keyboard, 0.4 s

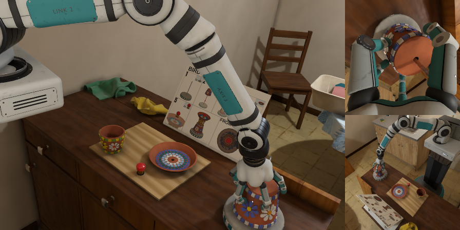R 303 655 711, 26 95 18, 77 -10 -63, 108, tips 0 -53 146, 75 -28 147, 48 65 149, -31 41 146, -39 -16 146. Base. Camera 1591, 4 50 87, 100 -8 0

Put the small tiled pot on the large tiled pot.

> r79 z42 thumb 0 -18 0 index 13 -1 -4 middle 10 16 -9 ring -11 16 0 little -26 -5 0
